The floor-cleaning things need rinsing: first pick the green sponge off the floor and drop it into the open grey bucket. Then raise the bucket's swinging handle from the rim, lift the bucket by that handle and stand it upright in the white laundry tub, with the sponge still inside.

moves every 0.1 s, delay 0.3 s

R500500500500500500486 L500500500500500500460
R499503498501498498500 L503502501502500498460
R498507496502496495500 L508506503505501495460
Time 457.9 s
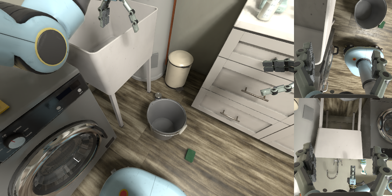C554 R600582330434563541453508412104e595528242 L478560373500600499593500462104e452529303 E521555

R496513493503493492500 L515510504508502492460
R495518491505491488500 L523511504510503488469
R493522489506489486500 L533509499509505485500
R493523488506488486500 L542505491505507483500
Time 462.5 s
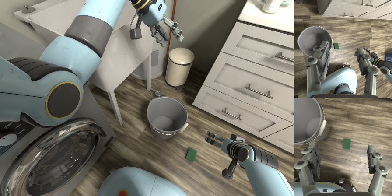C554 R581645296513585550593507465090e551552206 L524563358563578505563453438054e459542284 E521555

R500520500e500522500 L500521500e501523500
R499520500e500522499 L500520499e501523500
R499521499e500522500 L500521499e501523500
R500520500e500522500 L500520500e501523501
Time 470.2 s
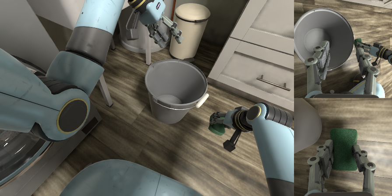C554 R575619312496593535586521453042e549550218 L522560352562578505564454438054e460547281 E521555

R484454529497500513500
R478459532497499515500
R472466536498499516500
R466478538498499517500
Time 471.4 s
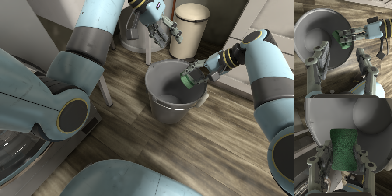C554 R541600350441576528559564450042e555540258 L522560352562578506564454438054e460547281 E521555

R499518500
R501510500
hold
hold
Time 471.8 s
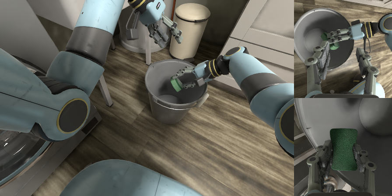C554 R537610352437572528553567448042e559536265 L522560352562578506564454438054e460547281 E521555

hold
R500499499500501500536
hold
hold
R500500500
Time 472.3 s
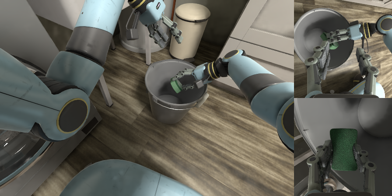C554 R537611352437572529553567448042e559536265 L522560352562578505564454438054e460547281 E521555

hold
hold
hold
hold
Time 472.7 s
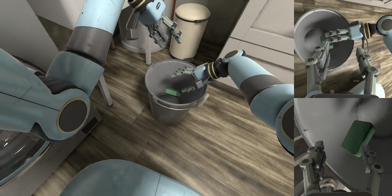C554 R537611352437572529553567448079e559536265 L522560352562578505564454438054e460547281 E521555

R500494500
R500484500
R505474497499499500500
R514467492496497498500
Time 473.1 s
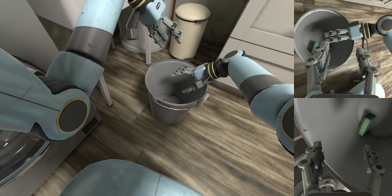C554 R537611352437572529553567448079e559537264 L522560352562578505564454438054e460547281 E521555

R524467485492497497500
R532470480490497496500
R537478475489497495500
R539483473489497494500
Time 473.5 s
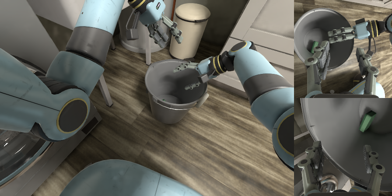C554 R542599349439575524556563446079e558539260 L522560352562578505564453438054e460547281 E521555

R537490474490497494500
R533496477491497495500
R523502483493498496500
R512508491496499498500
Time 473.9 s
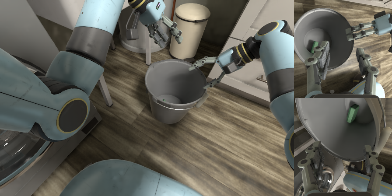C554 R556592340443582512561552440079e564540257 L522560352562578505564453438054e460547281 E521555

R504509496
R502505499499500500500
hold
hold
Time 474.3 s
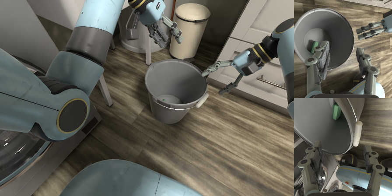C554 R563594334447584504565544438079e567540257 L522560352562578505564454438054e460547281 E521555

hold
R499510500501500501478
R498520500502500502500
R498526500503500503500
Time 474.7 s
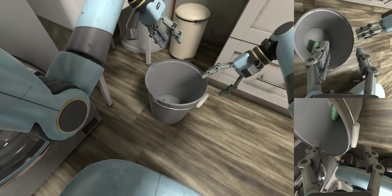C554 R564594334447584504565544438079e568540257 L522560352562578505564454438054e460547281 E521555

R498525501504500504500
R498523501504500503500
R497520502503500503500
R495517505503500502500
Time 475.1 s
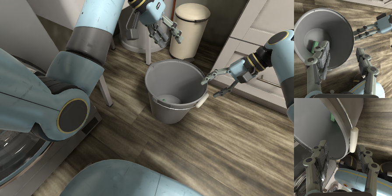C554 R563602334444582506563548439057e569540257 L522560352562578505564454438054e460547281 E521555

R494515506503500502500
R494509506503500502500
R496501505
R498491503501500501500
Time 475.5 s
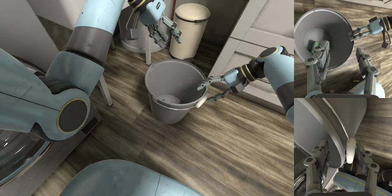C554 R561611336440580509561553442057e571538260 L522560352562578506564454438054e460547281 E521555

R499484500
R500480500
R499478500
R498476501
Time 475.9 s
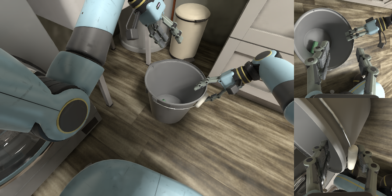C554 R560610337439578511560556443057e570538260 L522560352562578505564454438054e460547281 E521555

R497476502
R496475504
R494475505
R492475507
